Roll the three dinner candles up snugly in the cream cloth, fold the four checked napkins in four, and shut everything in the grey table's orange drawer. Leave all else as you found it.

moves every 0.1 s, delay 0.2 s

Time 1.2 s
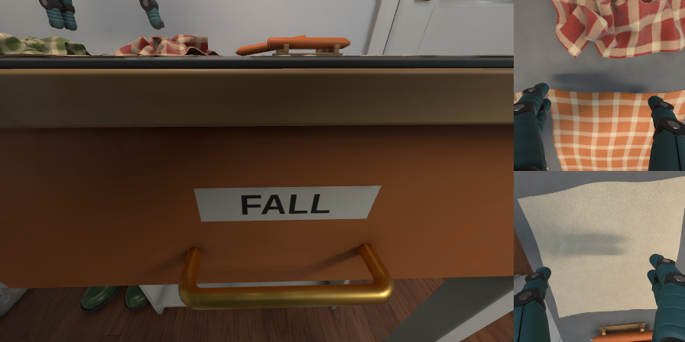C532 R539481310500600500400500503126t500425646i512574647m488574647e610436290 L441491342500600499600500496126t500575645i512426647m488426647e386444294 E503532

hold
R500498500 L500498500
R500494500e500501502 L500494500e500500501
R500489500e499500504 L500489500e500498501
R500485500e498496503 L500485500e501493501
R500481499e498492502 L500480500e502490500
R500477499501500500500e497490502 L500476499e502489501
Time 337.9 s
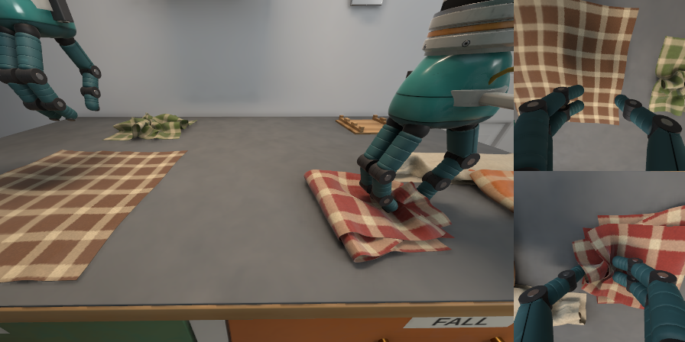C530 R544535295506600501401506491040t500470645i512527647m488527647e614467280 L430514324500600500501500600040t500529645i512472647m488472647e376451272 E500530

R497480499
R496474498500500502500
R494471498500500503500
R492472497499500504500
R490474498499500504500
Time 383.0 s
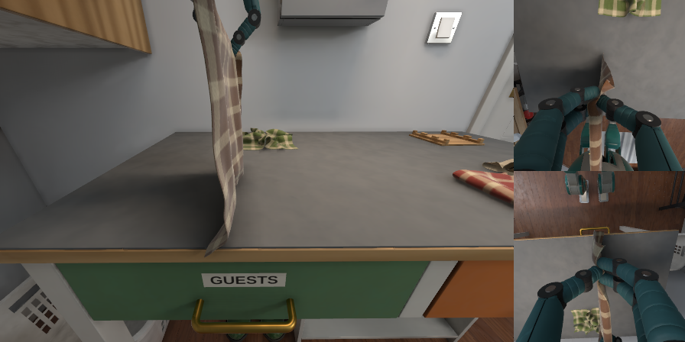C525 R488484290500600500400500501000t500496642i512505645m488506645e561438296 L488489336500600500600500500000t500504642i512492645m488495644e424443298 E500525

R520510500 L520511500
R520510500 L520510500
R520510500 L520509500
R520511499 L520510500
R520512499 L520512500
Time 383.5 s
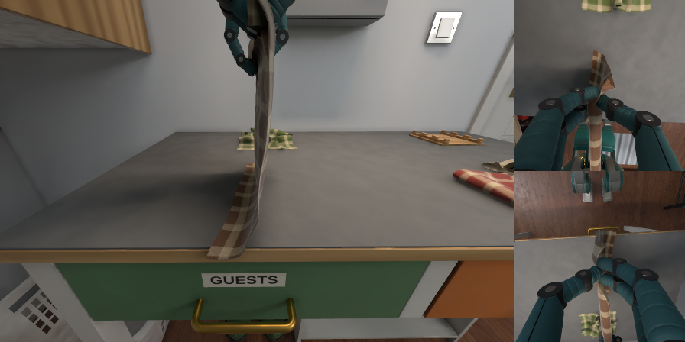C525 R497489290500600500400500501000t500496642i512505645m488506645e572443295 L498494336500600500600500500000t500504642i512492645m488495644e433446299 E500525

R520513500 L520513500
R520514500 L520514501
R520515500 L520514501
R519515500 L519515500
R517515500 L518515500
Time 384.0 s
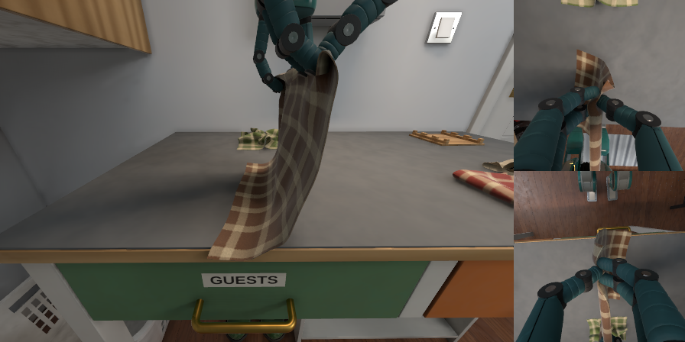C525 R509497290500600500400500501000t500496642i512505645m488506645e583447293 L510502336500600500600500500000t500504642i512492645m488495644e443449300 E500525

R516516500 L516516500
R516516500e516505493 L515516500
R514516500 L514516500
R513517500 L513516500
R510516500 L510516501
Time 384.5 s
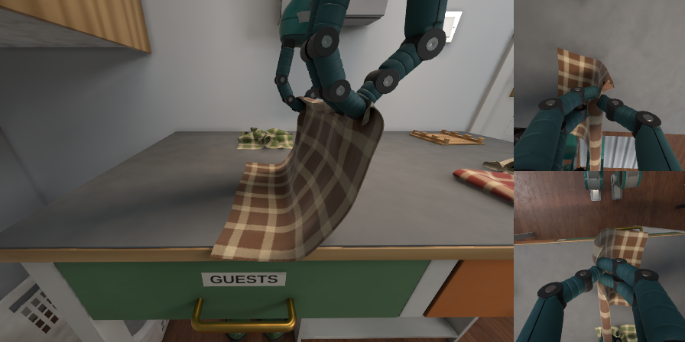C525 R518504290500600499400500501000t500496642i512505645m488506645e593451290 L518509335500600500600500500000t500504642i512492645m488495644e452454300 E500525

R507516500 L507517500
R503517500 L503516501500500500500
R500517500 L500516500
R499515499 L499515500
R499511500501500500500 L499512500
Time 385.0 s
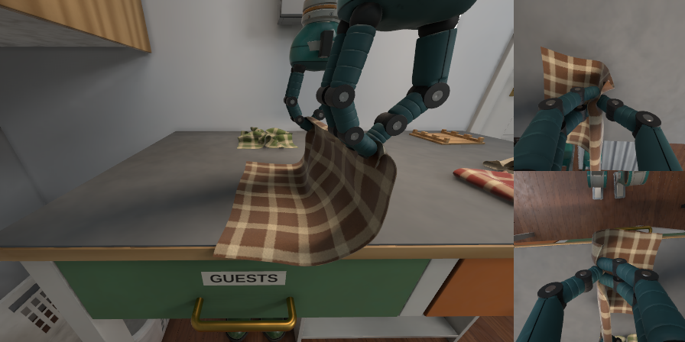C525 R522514290500600499400500501000t500496642i512505645m488506645e598456288 L523518336500600500600500500000t500504642i512492645m488495644e457458299 E500525

R499506500 L499507500
hold
R500500500
hold
R499501500
R495502500500501501500 L497501501500501502500
R490504501500501503500 L493503501500501503500
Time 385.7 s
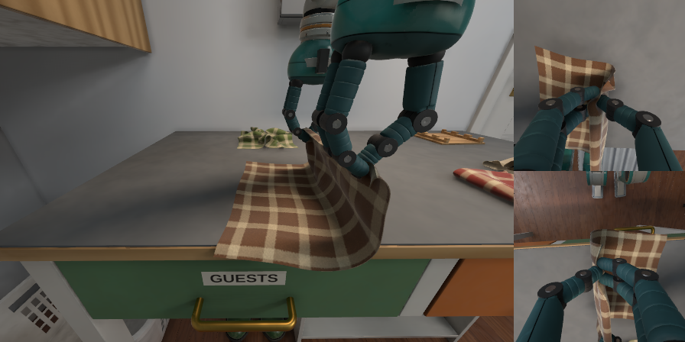C525 R522518290500600500400500501000t500496642i512505645m488506645e598459288 L522523335500600500600500500000t500504642i512492645m488495644e457461300 E500525

R485506502500501504500 L491505501500502504500
R482507502500502505500 L489506502500502505500
R482508502500502505500 L489507502500501505500
R482509502500501506500 L489507501500501505500
R482511502500501507500 L488508501500501506500
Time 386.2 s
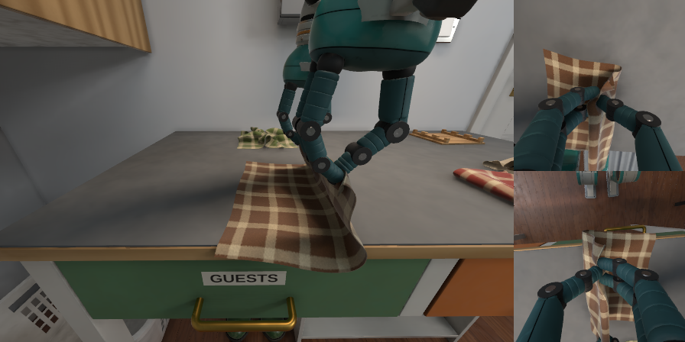C525 R516520290495600500400495503000t500496642i512505645m488506645e595462290 L518524336494600500600506497000t500504642i512492645m488495644e457461300 E500525

R481513502500500507500 L488509502500500507500
R481515502500500507500 L489510502500500508500
R481515502501500507500 L489510501500500508500
R484515501501500506500e496511502 L490510501500500506500
R487515501500500505500 L491510501500500504500e500501500
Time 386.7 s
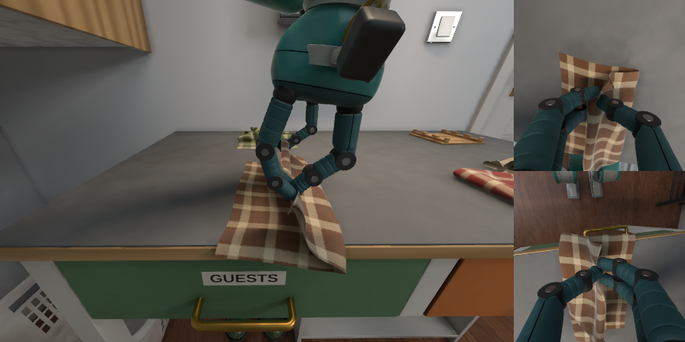C525 R506526291484599500401484504000t500496642i512505645m488506645e591469292 L513528337484599500599516496000t500504642i512492645m488495644e458463299 E500525

R490513501500500502500 L492510501
R492512500500500499500 L494509501501500499500
R494510500500500498500 L496509500500500497500
R496508500500500498500 L497507500500500497500
R498504500
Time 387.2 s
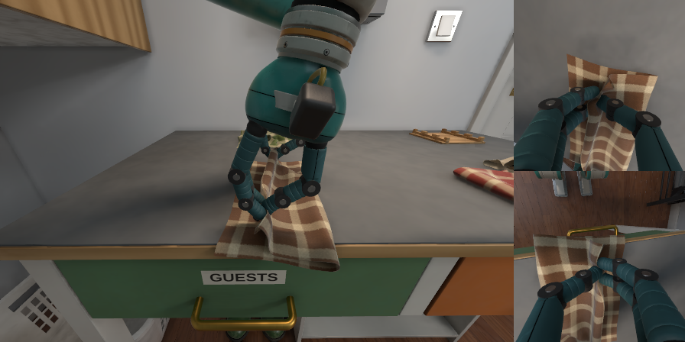C525 R498534292477597501403477504000t500496642i512505645m488506644e587474294 L507534338477597501597523496000t500504642i512492645m488495644e457464300 E500525

hold
L500500500
hold
R500500500500500501500 L500501500500500501500
R500503500500500507500 L500503501500500508500
R501506500500500514500 L501505501500500515500
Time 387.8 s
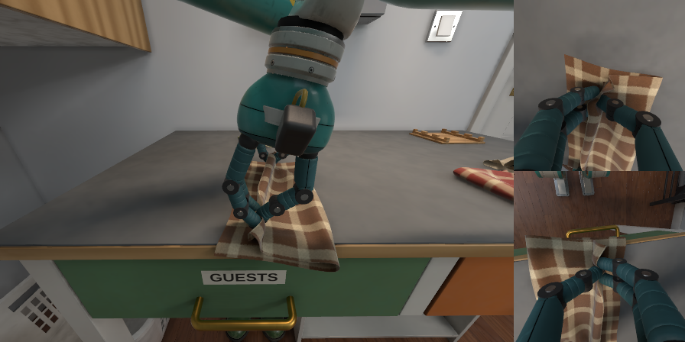C525 R497536292479598501402479504000t500496642i512505645m488506645e585475294 L506536338479598501598521496000t500504642i512492645m488495644e455465300 E500525

R503506500501500517500 L502506501500500517500
R503505500501500516500 L502504500501500516500
R501505499501500511500 L501504500501500511500
R500504499 L500504500
R499502500499500496500 L499503501500500496500
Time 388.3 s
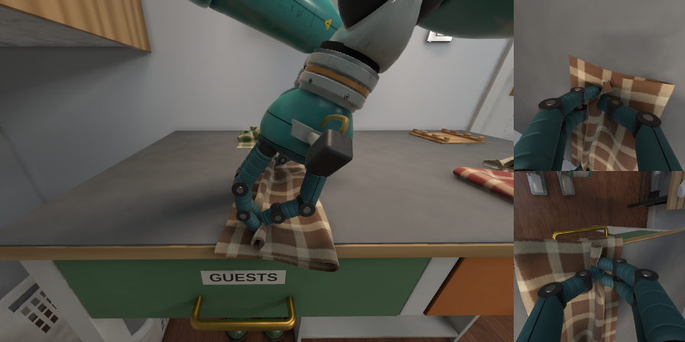C525 R497538292457590502410457504000t500496642i512505645m488506644e597481287 L506538338457590501590543497000t500504641i512492645m488495644e471469295 E500525

R498501500499500489500t500516491 L498500501500500489500m500513494
R493499500499500485500t500510495i500491496m500491496 L493497501499500485500t500491495i500511495m500508496
R488496500499500484500t500498501i500501500m500501500 L489496501499500484500t500502501i500501499m500498500
R489497500499500484500t500487504i500511502m500510502 L490497501499500484500t500513504i500492501m500489502
R493499500499500486500t500488504i500509502m500509502 L493499500500500485500m500490502
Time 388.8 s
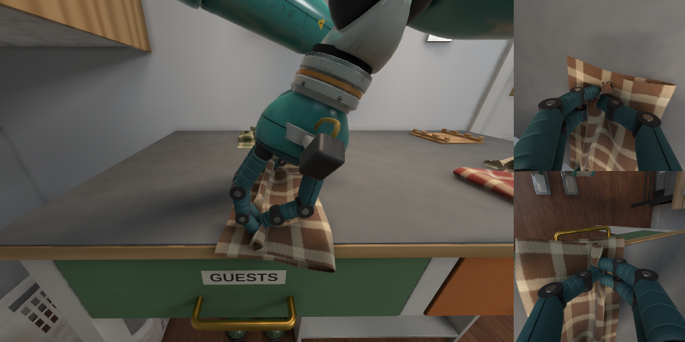C525 R497539292463593502407463504000t500496642i512505645m488506644e592480290 L506539338463593502593537497000t500504642i512492645m488495644e464467298 E500525

R495501500500500487500t500485503i500513502m500512502 L495500499500500487500t500515503i500488502m500487502
R496501500500500488500t500493501i500505501m500505501 L496501499499500488500t500507501i500495501m500494501
R496502500500500491500t500489501i500507500m500507500 L496502500499500491500t500510500i500493500m500493500
R496502501500500493500i500503500m500503500 L496502501499500494500t500508501i500496500m500497500
R497501501t500488501i500506500m500506500 L497502500500500496500t500511501i500494500m500495500
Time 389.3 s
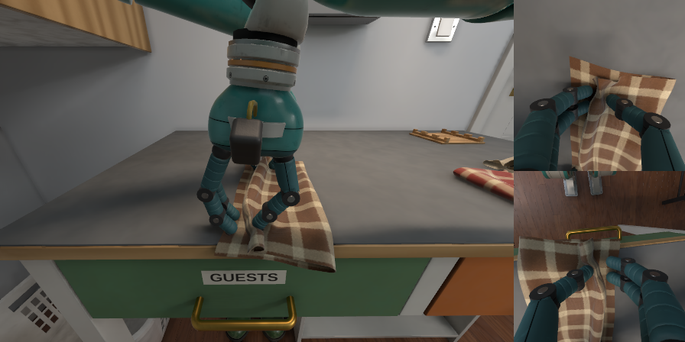C525 R493538292491600500400491504018t500482645i512518647m488518647e574475298 L502538338491600500600509496019t500518645i512482647m488482647e443466302 E500525

R497501500500500498500i500504500m500504500 L497502500500500497500t500510501i500495500m500495500
R498501500t500489500i500506500m500506500 L498501500t500511500i500495500m500495500
R498501501t500491500 L498501500t500510500i500495500m500495500
R498501501t500491500i500505500m500505500 L498501500t500509500i500495500m500495500
R497501500t500494500 L497501500t500508500i500494500m500493500
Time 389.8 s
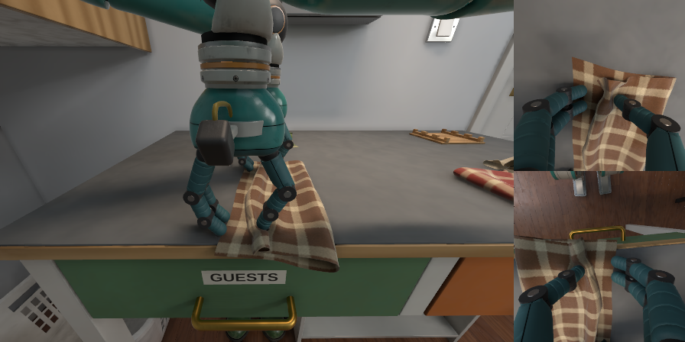C525 R491538292499600500400499504037t500471646i512524647m488524647e567474299 L500539338499600500600501496038t500530645i512475646m488475647e437467302 E500525

L497501500m500494500
Rt500499500 L497501500t500506500i500495500m500492500
Rt500501500 L497501500t500504500m500493500
R500500500t500502500 L497500501t500502500i500497500m500494500
R500497500t500503501 L498497500t500500501m500499500
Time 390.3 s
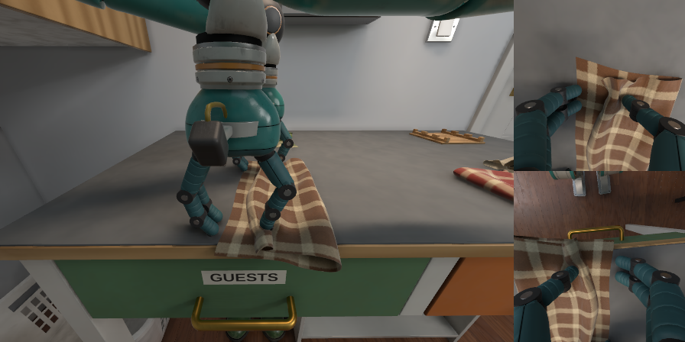C525 R490539292499600501400499504048t500464645i512529647m488529647e566475299 L499539338499600500600501496055t500540645i512468646m488468646e435467302 E500525

R500492500 L499492500t500498501m500502500
R500486500t500504500e501488501 L500486500t500496500
R500482500 L500481500t500495500
R500479500 L500479500
R500479500 L500480500
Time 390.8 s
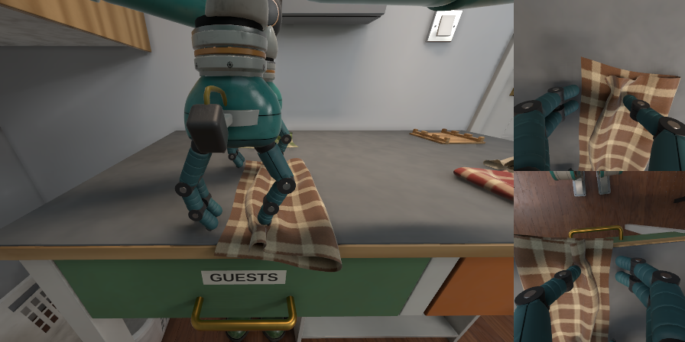C525 R490535292499600501400499504045t500467646i512529647m488529647e566472300 L498536338499600500600501496058t500540646i512466646m488464647e434465302 E500525

R500487500 L500487500
Lt500499500
hold
hold
hold
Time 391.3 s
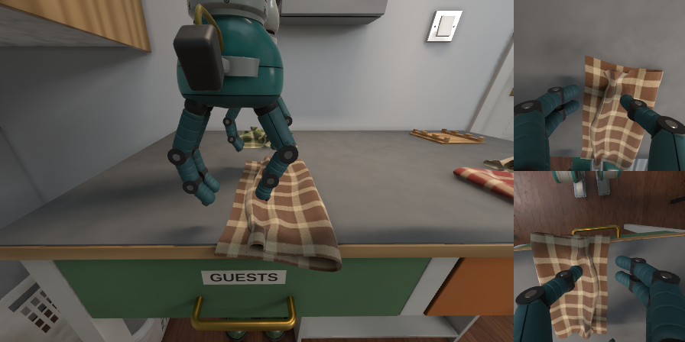C525 R490527292499600501400499504043t500469645i512529647m488529647e567467300 L498528338499600500600501496054t500536646i512466646m488465647e434461302 E500525

R504502501i500499500m500499500 L504502503500504500500t500496500i500504500m500504500
R509504503t500501500 L509504506500509500500t500495500i500505500m500505500
R514506504 L513506508500512500500t500495500i500505500m500505500
R516507504t500501500 L514507509500513500500i500502500m500502500
R515508504t500501500 L514508509500513500500t500491498i500507499m500507499
R514508504 L513508509500513500500t500496499i500502499m500503499
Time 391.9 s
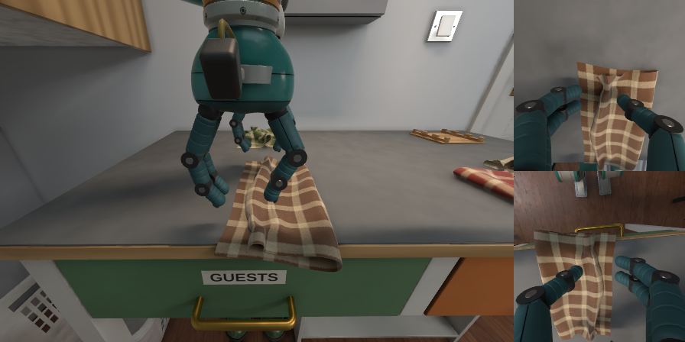C525 R494529293499600500400499504042t500469645i512529647m488528647e570468299 L501529340499600500599501485045t500532646i512469647m488469647e438462302 E500525

R512508503 L511508507500510500500t500492498i500506499m500507499
R509508502 L509508504501506500500t500503501i500499501m500499501
R506509501 L505509502501503500500t500504501i500498501m500498501
R503509500 L503510501
R501509500 L502509500
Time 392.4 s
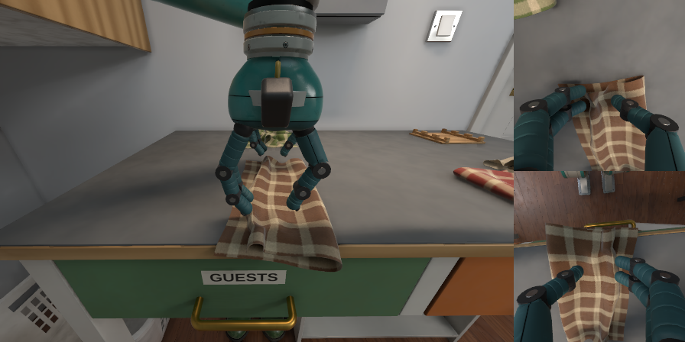C525 R501533295499600500400499504041t500470645i512528647m488528647e577470297 L508533344499600500594501466032t500524644i512475646m488475646e448466302 E500525

R501509500 L501508500
R501507500 L501507500
R501505500 L501506500
R501503500 L501504500
R500502500t500498500i500502500m500502500 L500503500t500503500i500497500m500497500
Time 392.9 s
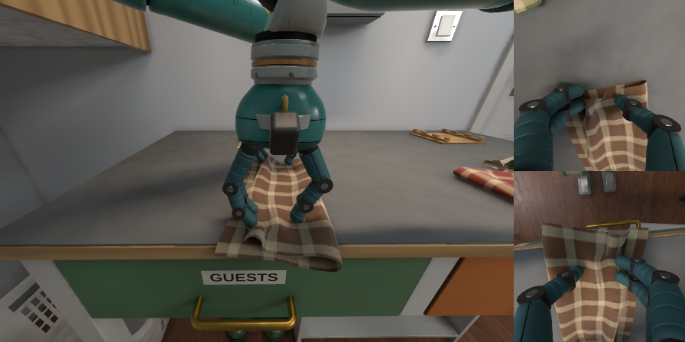C525 R502538295499600500400499504041t500470645i512528647m488528647e578473297 L509538344499600501594501465040t500529645i512472647m488472647e449468301 E500525

L499503501t500504500
R499502500t500496500i500504500m500504500 L498503501t500506501i500496500m500495500
R498502500499501500500i500505500 L497502501t500508501i500497500m500493500
R498502500t500494501i500507500m500505500 L497502501t500509501i500497500m500492500
R498502500t500494501i500507500m500505500 L497503501t500510501i500496500m500492500
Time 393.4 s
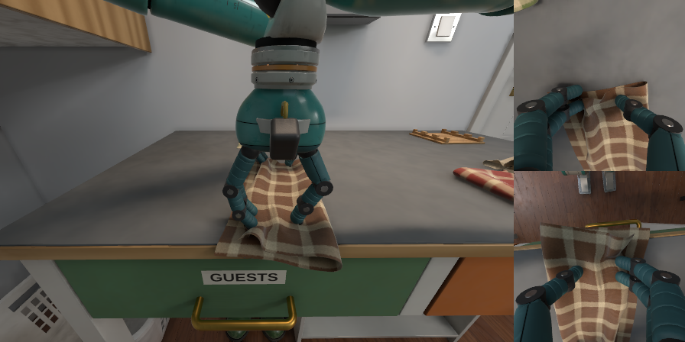C525 R502539295499600501400499504043t500469645i512529647m488530647e578474297 L509539345499600501594501465043t500530645i512469647m488471646e449469301 E500525

R498502500t500493501i500507500m500507500 L498503501t500510500i500496500
R498502500t500493500i500506500m500506500 L498502501t500511500i500496500m500494500
R499502500t500492500i500506500m500507500 L498502501t500511500i500495500m500494500
R499502500t500492500m500506500 L497502501t500509500m500494500
R498502500t500491500i500506500m500507500 L497502501500501500500t500509500i500494500m500492500
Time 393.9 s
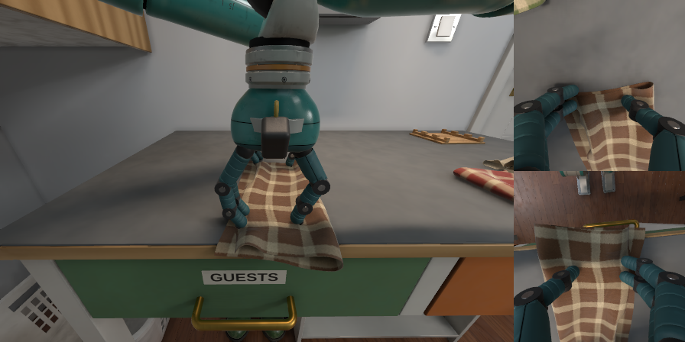C525 R501538295499600500400499505055t500464645i512537646m488536646e577474297 L507539345499600501594501465059t500540645i512464647m488462646e448469302 E500525

R498502500m500506500 L497502501
R498502500t500492500i500506500m500507500 L497502501t500508500i500495500m500491500
R498501501500501499500i500501500 L497502501t500505500
Rt500498500i500499500m500501500 L497502501t500502500m500492500
R499501500t500507500i500495500m500494500 Lt500500501i500501500m500500501
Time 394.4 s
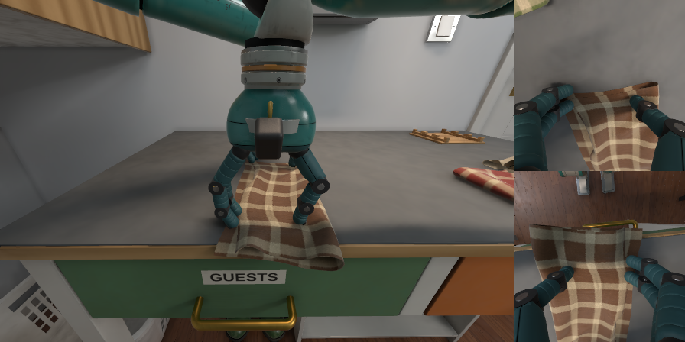C525 R500539295499600500400499505068t500457645i512543646m488541646e576474298 L506539346499600501593501464075t500550645i512458647m488458646e447469302 E500525

R500500500t500516499i500490500m500488500 L499500500t500492501i500504500m500506501
R500494500t500523497i500484499m500483499 L499495500t500487500i500508499m500510500
R500487501m500486499 L499488500t500483499i500510499m500513499
R500482500t500492501i500504500m500505500 L500481500t500499500i500495500m500499500
R500480499t500484503i500511501m500511501 L500479500t500505500
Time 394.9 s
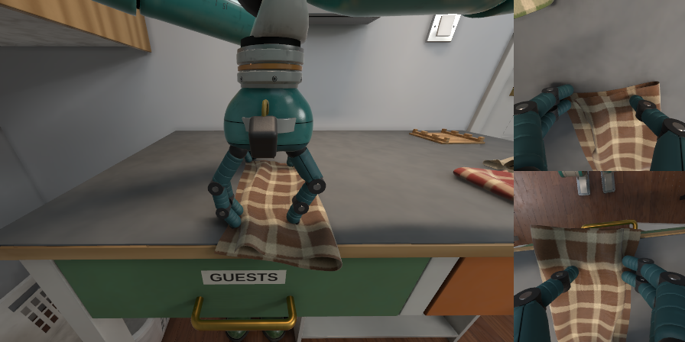C525 R499538295500600500400500505050t500468644i512535646m488535646e575474298 L505538346499600500593501464072t500546646i512460646m488456647e446468302 E500525

R500482500t500485502e501486500 L500482500
R500486500 L500485500i500497500
R500492500 L500492500
hold
hold
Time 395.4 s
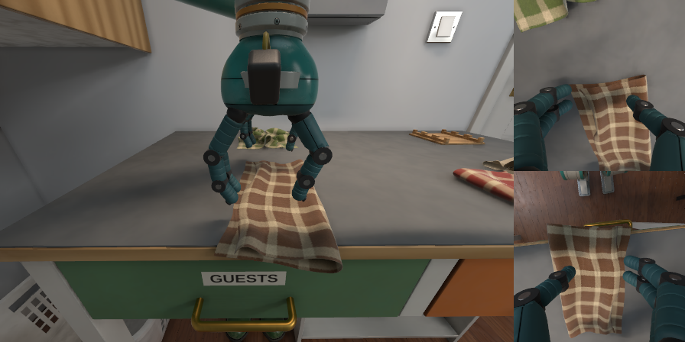C525 R499529295500600500400500506064t500459646i512540647m488540647e575468298 L505529346499600501593501464073t500545645i512456646m488455647e445463302 E500525

hold
R500500499501496500500t500509500i500492500m500492500 L497499502500496500500t500491500i500509500m500508500
R501500498501492500500t500503500i500498500m500498500 L494498503500492500500t500488500i500512500m500512500
R501499498501489500500t500512498i500491499m500491499 L492497505500489500500t500488500i500512500m500512500
R502499498501487500500t500505500i500495500m500495500 L492497505500488500500t500497500i500502500m500502500
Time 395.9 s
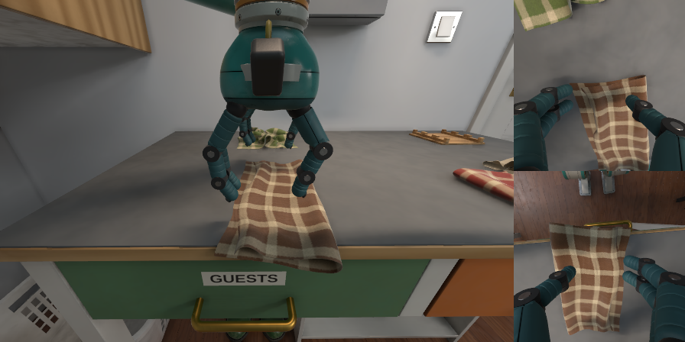C525 R499528295500600501400500502058t500462646i512538647m488537647e575467298 L504528346499600500595501468065t500541645i512460646m488459647e445463302 E500525

R502499498501486499500t500505500i500495500m500495500 L491496506500487500500t500489498i500508499m500508499
R502499497501485499500t500502500 L490496507500486500500t500497500i500502500m500503500
R502499497501484499500t500512497i500491498m500491498 L489495507500485499500t500489498i500509499m500510498
R502499497501484499500t500503500i500497500m500497500 L488495506500484499500t500502501i500500501m500501500
R502499497501484499500t500497501i500500501m500500501 L488496507500483500500
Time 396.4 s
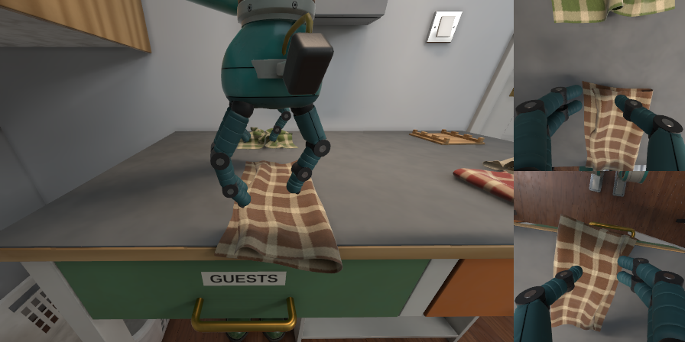C525 R500527294500600502403501476045t500470645i512531646m488531646e576467298 L499526350499600500600501492042t500529645i512470646m488470646e443462302 E500525

R503499497502483499500i500503501m500503501 L488496507500483500500
R503499497502483499500 L488496507500483500500i500499500
R502499496501484499500 L488496507500483500500
R501499496501484499500 L488496506500483500500
R501500497502485499500 L489497506500484500500
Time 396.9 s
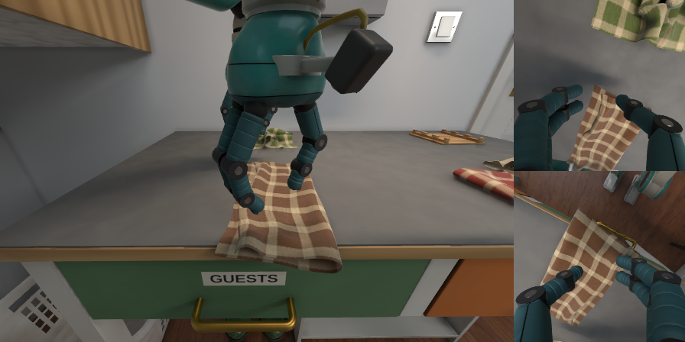C525 R501527292501600505415503447043t500469645i512530647m488530647e576466298 L493524354500600500597500524043t500531645i512470647m488471646e439461302 E500525

R501501497502486499500 L490498506500484500500
R501501496502485499500 L490498505500484500500t500499500i500501500
R501501495503484498500e497494501 L490498504500485500500t500496499i500504499m500503499
R500501495504484497500 L490499504500485500500t500499500i500501500m500500501
R500502495504484497500 L491499504500484500500t500497500i500503500m500503500
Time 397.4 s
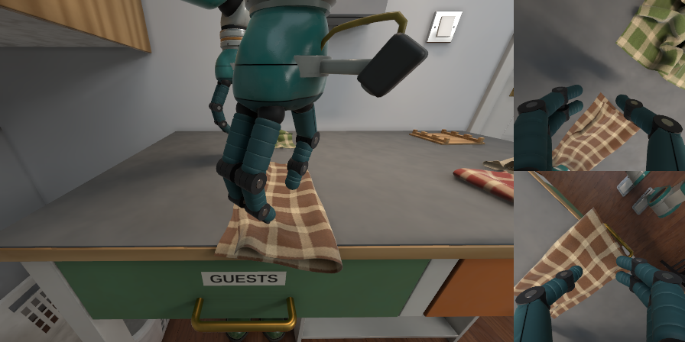C525 R502527290501600508432506427044t500469645i512530647m488530647e576465298 L488522356500600500587500550043t500531645i512470647m488471646e437460302 E500525

R500503494504484497500 L491499504500484500500t500501500i500500501m500500501
R501504494504484497500 L490499504500484500500
R501504495504484497500 L490499504500483500500t500501500i500499500
R500504495504484497500 L490499504500483500500
R500504494503485497500 L490500503500483500500
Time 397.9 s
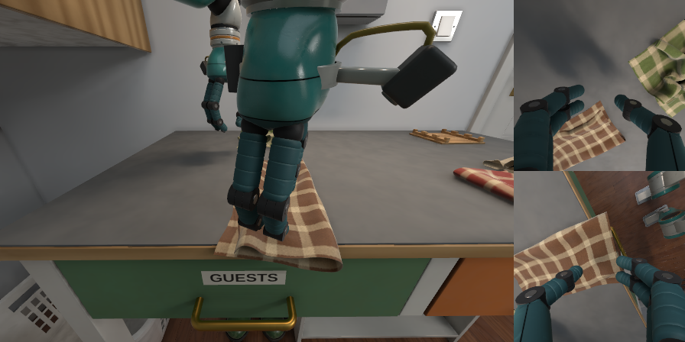C525 R502528287502598517461517410044t500469645i512530647m488530647e574463299 L482521359500600500566500575040t500529645i512472647m488472647e434459302 E500525

R500504495503487497500 L490500503500483500500
R500505496504488498500 L491500503500484500500
R501505496503490498500 L491499504500485500500
R501505497502492498500 L492499503500485500500
R500505498502494499500 L493499503500486500500
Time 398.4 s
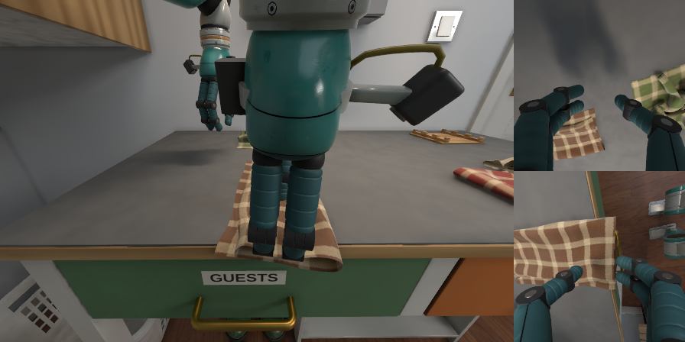C525 R503531285502597525486525404044t500469645i512530647m488530647e571463299 L477521361500600500539500592040t500529645i512472647m488472647e431459302 E500525

R499506499501496499500 L493500502500487500500
R500507499 L493500502500489500500
R500507500 L494500502500490500500
R500507500 L496500502500492500500
R500506500 L497500501500494500500
